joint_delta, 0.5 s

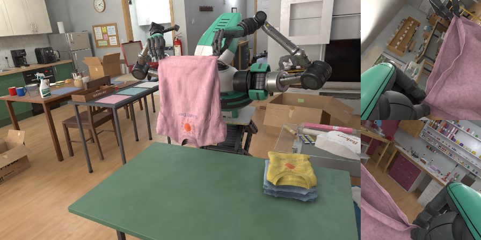R joints 142 73 -68 121 104 -73 36, 408 -167 505, 38 30 -87, 80 37 48, 0, tips 13 36 125, 17 50 125, 5 49 126, -13 47 122, -28 49 109. L joints 119 59 -45 120 99 -72 7, 411 97 506, 54 -22 -81, -38 80 -47, 0, tips 14 -41 125, 19 -54 127, 4 -47 126, -13 -47 121, -27 -49 109. Torso joints 168. Base. Camera 1428 480 628, -82 -47 -34, -47 88 -9

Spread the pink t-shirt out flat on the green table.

R503570577568663454379501t504525490i502486494m500493496r500500500l500500500 L494544569562652453570501t504474489i500516494m501507496r500500500l500500500 B500500500
